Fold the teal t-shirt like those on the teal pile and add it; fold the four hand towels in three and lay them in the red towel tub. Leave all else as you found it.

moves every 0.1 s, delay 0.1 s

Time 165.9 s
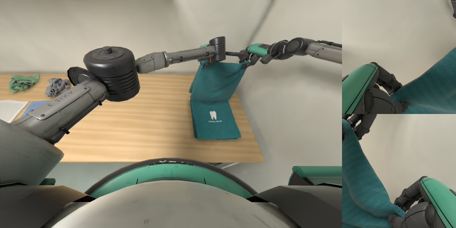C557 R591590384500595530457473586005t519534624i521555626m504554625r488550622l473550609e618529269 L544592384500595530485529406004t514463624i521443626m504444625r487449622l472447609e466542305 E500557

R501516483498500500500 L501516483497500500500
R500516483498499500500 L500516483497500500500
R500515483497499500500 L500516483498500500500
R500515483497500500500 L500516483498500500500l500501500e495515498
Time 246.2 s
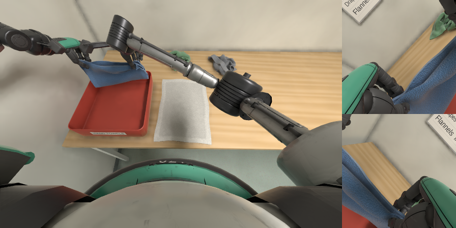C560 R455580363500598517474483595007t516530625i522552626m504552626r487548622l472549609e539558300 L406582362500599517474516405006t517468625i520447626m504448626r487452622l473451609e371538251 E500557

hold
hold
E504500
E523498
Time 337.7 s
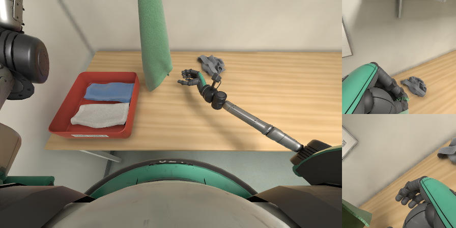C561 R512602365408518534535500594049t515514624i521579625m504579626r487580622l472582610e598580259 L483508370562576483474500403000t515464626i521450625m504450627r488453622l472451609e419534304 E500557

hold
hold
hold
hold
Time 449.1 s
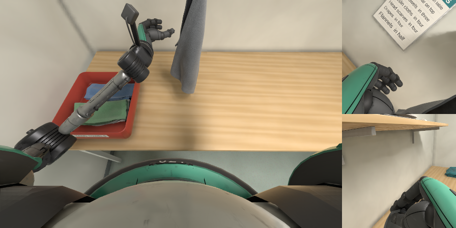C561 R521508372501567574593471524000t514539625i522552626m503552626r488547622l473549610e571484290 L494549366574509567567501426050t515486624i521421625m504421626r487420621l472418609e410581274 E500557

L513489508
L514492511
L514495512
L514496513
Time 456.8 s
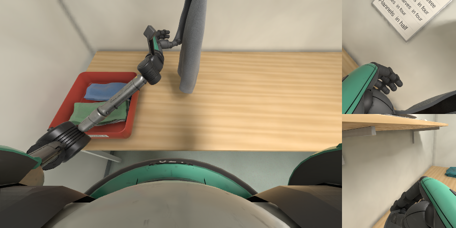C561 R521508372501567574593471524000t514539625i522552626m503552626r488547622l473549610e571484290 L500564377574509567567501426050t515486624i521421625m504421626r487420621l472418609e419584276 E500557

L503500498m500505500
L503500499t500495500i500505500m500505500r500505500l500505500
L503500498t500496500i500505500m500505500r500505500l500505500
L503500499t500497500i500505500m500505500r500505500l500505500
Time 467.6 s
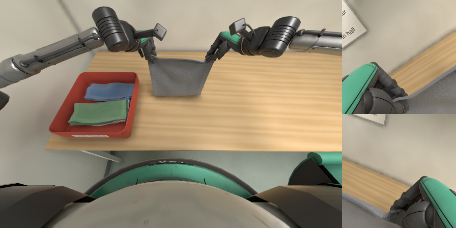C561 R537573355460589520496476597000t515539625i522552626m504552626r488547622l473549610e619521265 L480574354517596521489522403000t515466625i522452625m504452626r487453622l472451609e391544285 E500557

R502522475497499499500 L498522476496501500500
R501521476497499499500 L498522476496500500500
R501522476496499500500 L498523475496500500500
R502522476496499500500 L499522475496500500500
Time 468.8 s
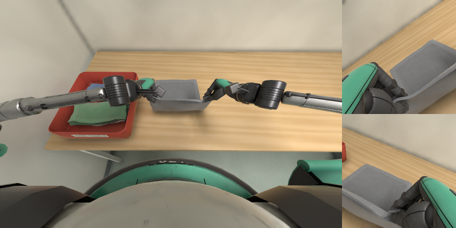C561 R537600325460591506490490599000t515539625i522552626m504552626r488547622l473549610e624530251 L480601324517598506487508401000t515466625i522452625m504452626r487453622l472451609e385552274 E500557

R501512487 L498512486
R502509491 L499509491498500500500
R501503497500500500500 L499504495
R501501499 L498501498
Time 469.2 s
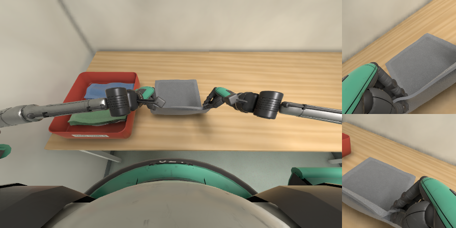C561 R537603321460591504489491599000t515539625i522552626m503552626r488547622l473549610e625532249 L480605321517599504486506401000t515466625i522452625m504452626r487453622l472451609e385553273 E500557

hold
hold
hold
hold
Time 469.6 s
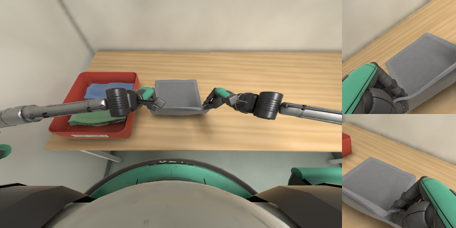C561 R537603321459591504489491599000t515539625i522552626m503552626r488547622l473549610e625532249 L480605320517599504486506401000t515466625i522452625m504452626r487453622l472451609e385553273 E500557

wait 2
R502499503499500499500 L499500502499500500500
R501500506497499498500 L499500506497500500500
R501501512495498498500 L498501511495501501500
R500502518493498497500 L498502516493501501500
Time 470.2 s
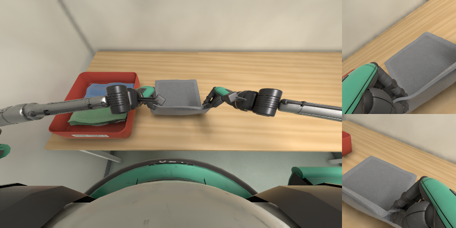C560 R537604322460592500488494599000t515539625i522552626m503552626r488547622l473549610e624532251 L480605322516599501486503401000t515466625i522452625m504452626r487453622l472451609e385553274 E500557

R500503522492497497500 L498503520491501502500
R499505524492497497500 L499504521491501502500
R499506525492497497500e487491532 L499506521491501501500
R499507524492497497500e485490532 L499507520491501501500
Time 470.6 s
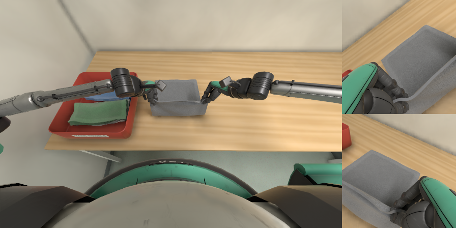C561 R536606331464592488483506598000t515539625i522552626m503553627r488547622l473549610e621530261 L479607329513598489484491402000t515466625i522453625m504452626r487453622l472451609e388552278 E500557

R500508523493497497500e485491529 L499509519492501501500
R500511522494498498500 L499510518493501501500
R500513521494498498500 L499512518493500501500
R500512521494498498500 L499512517494500501500e511500510
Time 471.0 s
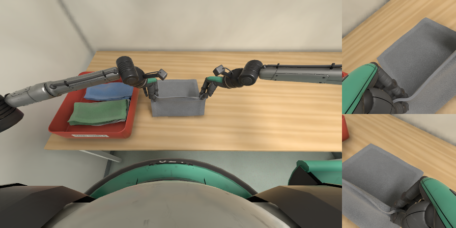C561 R536610341467591476479518596000t515539625i522552626m503553627r488547622l473549610e614526276 L479612338511596476483478404000t515466625i522453625m504452625r487453622l472451609e394553284 E500557

R501514521494498498500 L499514516494500501500
R501515520493498497500 L498515516493501501500
R501517518493498497500 L499517516493501501500
R500517517493498498500 L499517516493500501500
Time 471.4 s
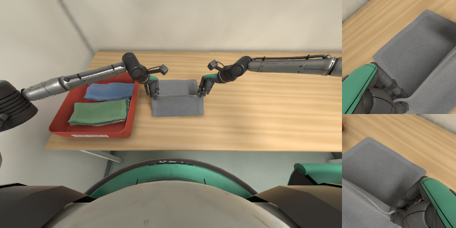C561 R536617349471589466477528593000t515539625i522552626m503553627r488547622l473549610e606529285 L479618344509594466482468407000t515466625i522453625m504452625r487453622l472451609e400554289 E500557

R501519515493498498500 L499518515493500501500
R501519515494498497500 L499519514493500502500
R500518512494499497500 L499519511494500502500
R500517508495499498500 L498517509495500502500
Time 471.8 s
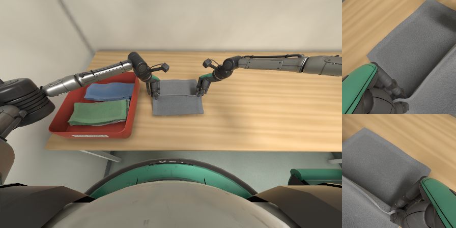C561 R536624354474586457475537589000t515539625i522552626m503553627r488547622l473549610e598535292 L479626350507590457482459411000t515466625i522453625m504452625r487453622l472451609e408556293 E500557

R501512505496499498500 L498513506496500501500
R502508502 L499508503497500501500
R502503501499500499500
hold
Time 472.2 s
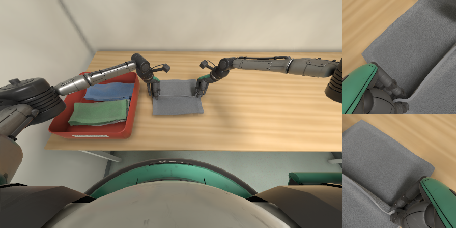C561 R535628356475585453474541588000t515539625i522552626m503553627r488547622l473549610e595538294 L479629352506588453483455413000t515466625i522453625m504452625r487453622l472451609e411557294 E500557

hold
hold
R501500498 L498501498
R501500496 L498501497
R501501494500500498500 L499501496
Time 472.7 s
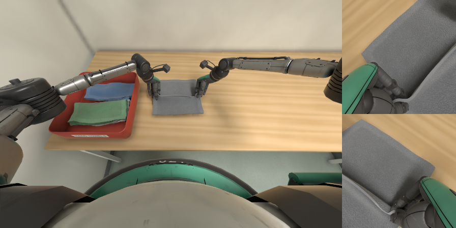C561 R535628355475585453474541588000t515539625i522552626m503553627r488547622l473549610e595538293 L478629351505588453483455413000t515466625i522453625m504452625r487453622l472451609e411558294 E500557

R502501492500500497500 L499501494
R502500492e502492500 L499501494
R501500492500500498500 L498501494
R501500493499500498500 L498501495
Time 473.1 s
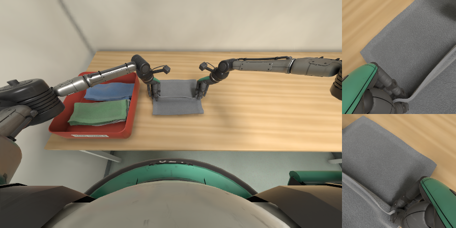C561 R536628353477586454475541588000t515539625i522552626m503553627r488547622l473549610e596536293 L479629350506588453483455412000t515466625i522453625m504452625r487453622l472451609e410558294 E500557

R501500495 L498501496
R502500496
R502500498500500499500 L499501498
hold
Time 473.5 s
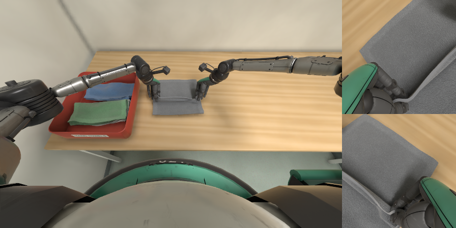C561 R535628351478585453476542588000t515539625i522552626m503553627r488547622l473549610e596535293 L478629349505588453483455413000t515466625i522453625m504452625r487453622l472451609e410558293 E500557

hold
R501500499502500498500i498490496 L499500499502500501500t502481494i498507497l500499500
R501500499504500496500t501509496i499498498m501501498r499507501l498506501 L499500500504500502500t501489496i499499500m500497500r499493501l498494501
R501499499506501494500t500491499i499515501m500514499r499520502l497519501 L499499500506499503500t500504499i500483502m500487500r499484501l498483502
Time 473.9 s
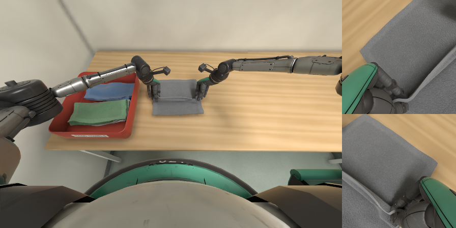C561 R536628351480587456477540589000t515540625i522553626m504554627r487549622l472550610e597534293 L479629349504590456483457411000t515466625i522452625m504452625r487451622l472450610e409558293 E500557

R500498499507502493500t500479500i499520500m500519500r499529501l499526500e501492499 L499499499508499504500t500515499i500474501m500475501r500474501l500476501e495495499
R499497499509502493500t501476500i499522499m500515499r500520500l501522499 L500498498509499504500t500519500i499477500m500473501r500481500l502477499
R499497499509501494500t500484500i499517497m501515498r501508498e504496497 L501497498510500503500t500514500i499485499m500484500r502491499
R499497498510501495500t500494500i499512498m501511498r501504498l502505499e507500495 L501497498510500501500i499493499r501494499
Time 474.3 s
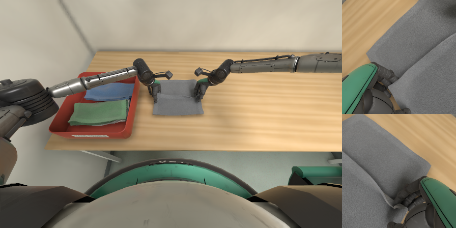C561 R536628352487593467482531593041t515518624i521576625m504574625r487574623l472577610e597531293 L478629349500595467486468406041t515482624i521426626m504424626r487428622l472423610e407556293 E500557

R499496498510501495500m501509499e509504493 L500497498510500500500t500501500i500498499
R499495498510501496500i500503500 L499496498510500500500
R500495498509500496500m500501500 L500494498510500500500
R500495498509500496500i500498500m500499500 L500495498509500500500
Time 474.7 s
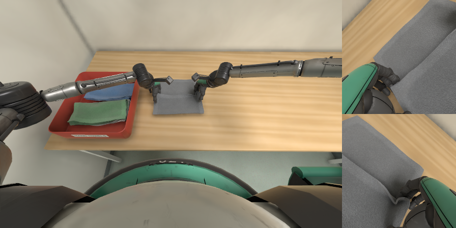C561 R536626351493598481485518597050t515517625i521582624m504582624r487577621l473579609e601531290 L478627349500598482486482403044t515483624i521424625m504424626r488424622l472422610e403556290 E500557

R499495498508500497500i500497501m500498501 L501495498508500500500
R499495498507500497500i500496501m500497501 L500495498507500500500
R500495499507501497500i500496501m500497501 L500495498506500500500
R499495499506501497500i500496500m500497500 L500495499506500500500
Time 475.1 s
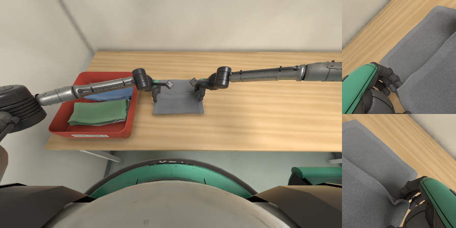C561 R536624351497600491486509599047t515517625i521579625m504579625r487577621l473579609e602532289 L478625349500600491486491401044t515483624i521424625m504424626r488423622l472422610e401557288 E500557

R499495498506500498500 L500495499506500500500
R500496499505500498500i500498500m500498500 L500496499505500500500
R500497499504500499500 L500497499504500500500
Ri501500500
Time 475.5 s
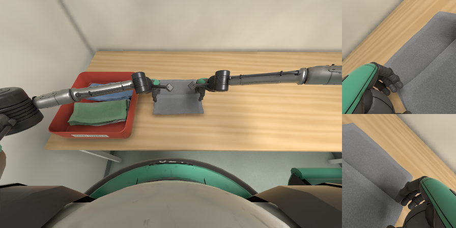C561 R536622351500600499487501599044t515517625i521576625m504577625r487577621l473579609e603533288 L478624349500600499485499401044t515483624i521424625m504424626r488423622l472422610e400557287 E500557

Ri500501500
hold
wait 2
R499498504 L500498504
R499497510 L500497510
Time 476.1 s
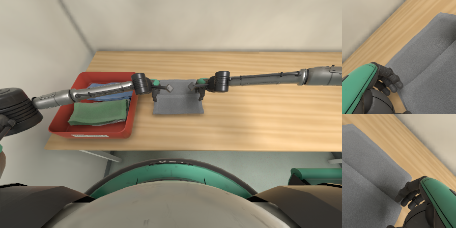C561 R536622351500600500487500599044t515517625i521576625m504576625r487577621l473579609e603533287 L478623349500600500485500401044t515483624i521424625m504424626r488423622l472422610e399557287 E500557

R498495521e489494510 L501495521
R498495530 L501495530
R496495539 L501495540e517493515
R496497543 L501496544
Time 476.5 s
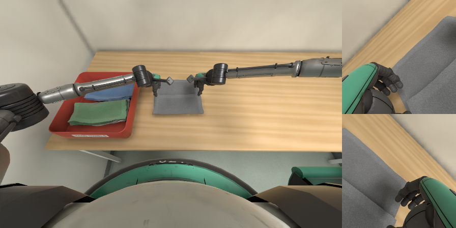C561 R535621363500600499487501599044t515517625i521576625m504576625r487577621l473579609e597531293 L479622361500600500485500401044t515483624i521424625m504424626r488423622l472422610e404556291 E500557

R495499546 L502498547
R496502545 L502501545
R496504541 L501503542
R497504535e472508513 L501505535
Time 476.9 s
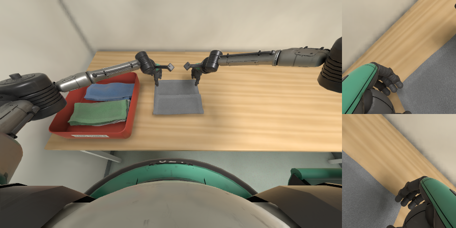C561 R533621382500600499486501599044t515517625i521576625m504576625r487577621l473579609e585534300 L479622380500600500485500401043t515483624i521424625m504424626r488423622l472422610e416555297 E500557

R498504524 L501504525
R499503515 L500502515
L500501507
hold
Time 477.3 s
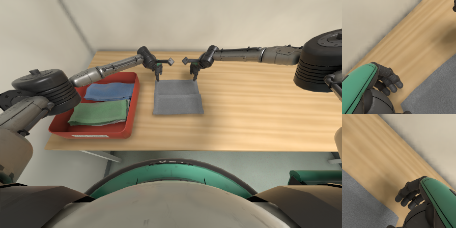C561 R532623389500600499486501599044t515517625i521576625m504576625r487577621l473579609e579536302 L480624387500600500485500401043t515483624i521424625m504424626r488423622l472422610e422555300 E500557

hold
R500500500
hold
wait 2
R500502500 L500502500
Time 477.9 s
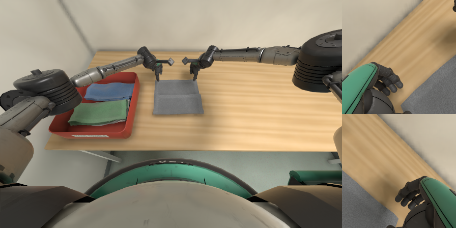C561 R532623389500600500487500599044t515517625i521576625m504576625r487577621l473579609e579536302 L480624388500600500485500401043t515483624i521424625m504424626r488423622l472422610e422555300 E500557

R500505500 L500505500
R500510500 L500511500
R500514500 L500515501
R500516501 L500518501
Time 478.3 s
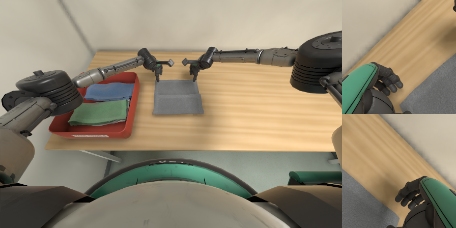C561 R532625390500600500487500599044t515517625i521576625m504576625r487577621l473579609e578538303 L480626388500600500485500401043t515483624i521424625m504424626r488423622l472422610e423556300 E500557

R500515501 L500517501e507503501
R501512500 L500512500
R501507500 L499507500
L500503500
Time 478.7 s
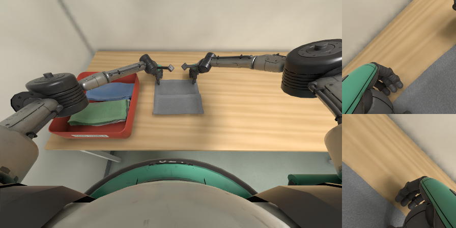C561 R532631390500600499486501599044t515517625i521576625m504576625r487577621l473579609e576542303 L480633388500600500485500401043t515483624i521424625m504424626r488423622l472422610e426558300 E500557

hold
hold
R500500500500500499500
hold
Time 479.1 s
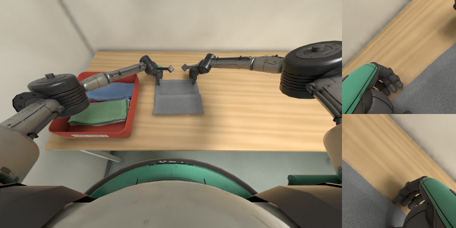C561 R532632390500600500486500599044t515517625i521576625m504576625r487577621l473579609e575542303 L480634388500600500485500401043t515483624i521424625m504424626r488423622l472422610e426558300 E500557

hold
R500501499
R500502499
hold
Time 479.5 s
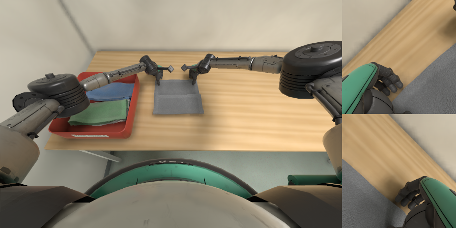C561 R532632390501600500486501599044t515517625i521576625m504576625r487577621l473579609e575542303 L480634388500600500485500401043t515483624i521424625m504424626r488423622l472422610e426558300 E500557

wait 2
R500501500
R500503500
hold
Rt500501499
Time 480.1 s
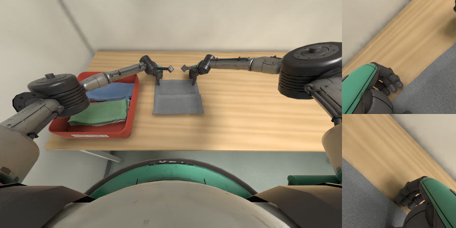C561 R532633390501600500486501599044t515517625i521576625m504576625r487577621l473579609e575543303 L480634388500600501485500401043t515483624i521424625m504424626r488423622l472422610e426558300 E500557

hold
hold
R500501499t500503500i500498500m500497500r500497500l500498500 L500500499t500496500i500502500m500503500r500503500l500501500
R501501497t500504500i500495500m500495500r500495500l500496500 L500500497t500494500i500505500m500506500r500506500l500504500
R501501496t500504501r500495500l500496500 L499500496
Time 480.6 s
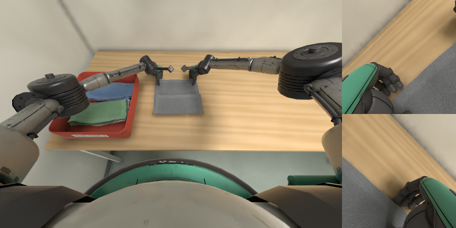C561 R532633390501600499486501599042t515518624i521575625m504575625r487576621l473578609e575543303 L480634388500600501485500401040t515481624i521425625m504425626r488425622l472422610e426558300 E500557

R501501497t500504500i500496500m500495500r500495500l500496500 L499500496t500495500i500504500m500506500r500506500l500504500
R500501497t500503500i500496500m500495500r500495500l500496500 L499500497t500496500i500504500m500506500r500506500l500504500
R500501496t500504500i500496500m500495500r500495500l500495500 L500500497t500496500i500504500m500506500r500506500l500504500
R501501496i500496500m500495500r500495500l500495500 L500500497t500496500i500504500m500506500r500506500l500505500
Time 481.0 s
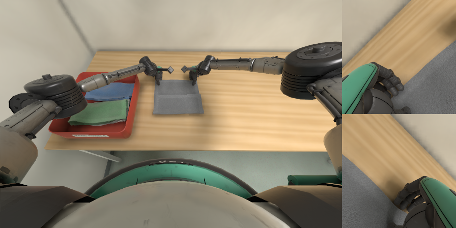C561 R532633388501600499487501599030t515523624i521569625m504568625r487568621l473571609e577542302 L479634386500600501485501401026t515474624i521432625m504434626r488434622l472428610e424559299 E500557

R501501496t500503500i500496500m500495500r500495500l500495500e502496500 L500500497t500496500i500504500m500506500r500506500l500505500
R501501496t500503500i500495500m500495500r500495500l500495500 L500500497t500496500i500504500m500506500r500506500l501506500
R500501496t500503500i500495500m500495500r500495500l500495500 L499500496t500496500i500504500m500506500r500506500l501506500
R501501496i500495500m500495500r500495500l500495500 L499500496t500496500i500504500m500506499r500506500l500506500
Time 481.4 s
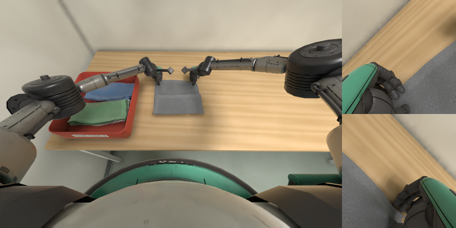C561 R532633387501600500486500599021t515527624i521565625m504563626r487563622l473566609e577541302 L479634385500600501485501401017t515470624i521436625m504441626r488440622l472434610e423559299 E500557

R501501496t500502501i500495500m500495500r500495500l500495500 L499500497t500495500i500504500m500506499r500506500l500506500
R501501496t500502501i500495500m500494500r500495500l500495500 L500500497t499495500i500504500m500506500r500506499l500506500
R500501496t500503501i500495500m500494500r500495500l500495500 L500500497t499495500i500505500r500506499l500506500
R500501496t500504501i500494500m500494500r500495500l500495500 L500500497t500495500i500505500m500505500r500506500l500506500
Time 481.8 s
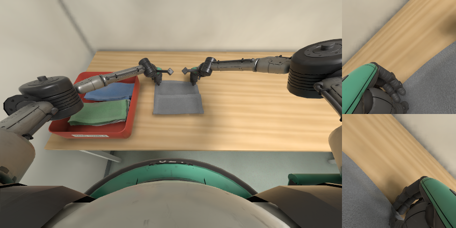C561 R533633385501600500487500599009t515533624i521559626m504556626r487556622l472559609e579541302 L479634384500600501485501401004t515464625i521441625m504448626r488449621l472443610e422559298 E500557

Rt500504500i500494500m500494499r500495500l500495500 L499500497t500495500i500505500m500505500l500506500
R501502498t500505500i500493500m500493499r500495500l500494500 Lt500495500i500505500l500506499
Rt500507500i500492499m500493499r500495500l500494500 Lt500494500i500505500
Ri500491498r500495500l500495500 Lt500494499i500505499
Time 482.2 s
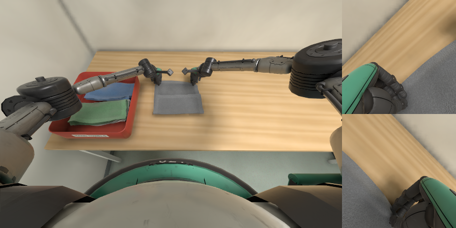C561 R533633385501600500487500599004t515535625i521556627m504552627r487551622l472553610e579541302 L479634383500600501485500401000t515460625i521447626m504452626r488453622l472449609e421559298 E500557

Rt500506498i500493498m500497498r500497500 Lt500494499i500506499
Rt500512496i499491497m500494497 Lt500496498i500503499m500502499
Rt501516495i499488496m500493497 Lt500491497i499505498m500503498
Rt501517495 Lt501486495i499507497m501504497
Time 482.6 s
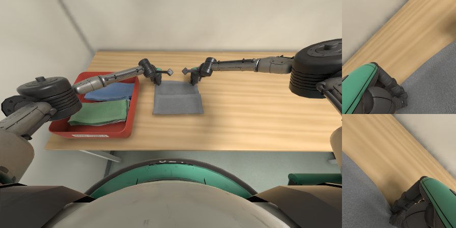C561 R533632385501600500487500599001t515536625i521553626m504550626r487547622l472549609e579541302 L479634383500600500485500401000t515459625i521449626m504452626r488453622l472450609e421559298 E500557

Ri499488496 Lm501504498
Rm501494497 Lt502485495
Li499505498
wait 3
R500500498 L500498499
R500497496 L500495498
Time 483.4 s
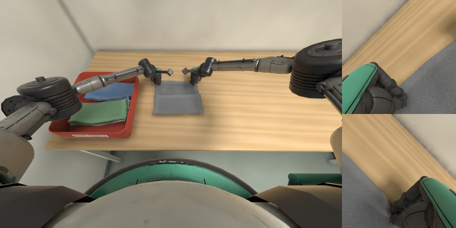C561 R533632385501600500487500599000t515536625i522552626m504549627r487547622l472549609e580541302 L479634383500600500485500401000t514458625i521451625m504453626r488453622l472450609e421559298 E500557

R500493495 L500490497
R500490494t502511496 L501487495
R499487494 L500487494
R500487494 L500488494
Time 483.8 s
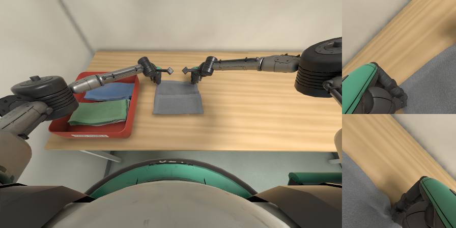C561 R533629382501600500486500599000t513542624i522547625m504547625r487547622l472549609e583538301 L479630381500600501485501401000t514458625i521451625m504453626r488453622l472450609e418558297 E500557

R500489496 L500490495t501498499i500499500m500497499r500496500l501497500
R500492497 L500492497
L500496498m500497500
Rt502499501i499503501m500504500r500504500l501504500 Lt501493498i500501500m500499500
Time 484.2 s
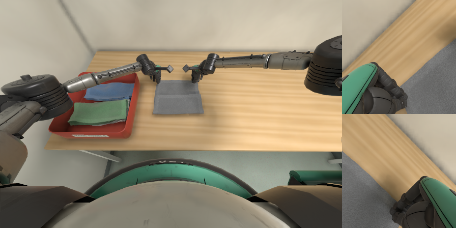C561 R533625381501600500487500599000t513542624i522547625m504547626r487547622l472549609e585536300 L479626379500600501485501401000t514460625i521451625m504450625r488450622l473448609e416557297 E500557

Lt501494499
Rt501500500l500503500
Rt502504498i500498499m500500499
Rt502503499i500498499 Lt501496499i500501499
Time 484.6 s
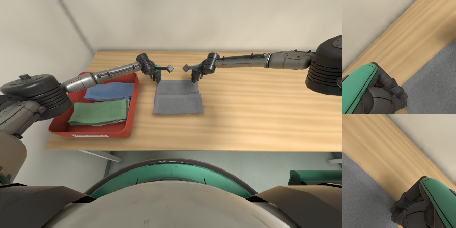C561 R533625381501600500486500599000t514541625i521551626m504550626r487551622l473553609e585536300 L479626379500600500485500401000t514459625i521449626m504449625r488449622l473448609e416557297 E500557

Rt502503499
Lt501497499
hold
Rt502503499i500501500 Lt501496498
hold
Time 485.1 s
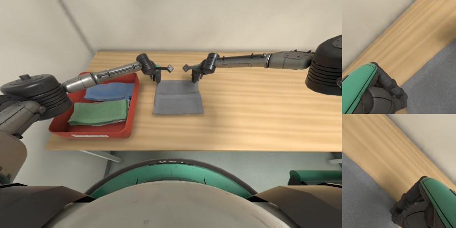C561 R533625381501600500486500599000t513540624i521548625m504550625r487551622l472553609e585536300 L479626379500600500485500401000t514460625i521451625m504449625r488449622l473448609e416557297 E500557

hold
Lt501495498m500501500
Rt501504499
Li501499500
Rt501503499 Lt501494499
Ri501502500
Lt501496499
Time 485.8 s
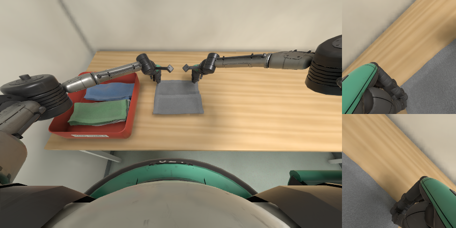C561 R533625381501600500486500599000t513540624i521548625m504550625r487551622l472553609e585536300 L479626379500600500485500401000t514460625i521451625m504450625r488449622l473448609e416557297 E500557

Lt501497499i500498500
hold
Ri500502500
Rt501503499
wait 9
Ri501502500
hold
Rt501503498i501503500
Lt500497499
Rt501503499
hold
Lt501496499
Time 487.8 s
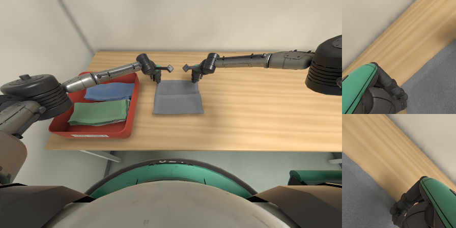C561 R533625381501600500486500599000t513540624i522548625m504550625r487551622l472553609e585536300 L479626379500600500485500401000t514460625i521451625m504450625r488449622l473448609e416557297 E500557

hold
Rt501503499
Rt501500500i501505501m500502501r500502500l500502500 Lt501499499i501495501m500497500r500498500l499497501
Rt501490500i501514502m500508500r500512501l498510501 L500499501t500509500i502486502m500492500r499489501l497488502
R500499501t500479501i501526502m500520502r500523501l499517501 L501499503t500521500i501476501m500482500r500479500l499482501
R501499503t500477500i500526500m500521500r501518500l500519500 L502499504t500523500i500475500m500480500l499480500
R501500504t500484500i499517499m500514500r501509499 L502500505t501516499i499483499r501490499l502486499
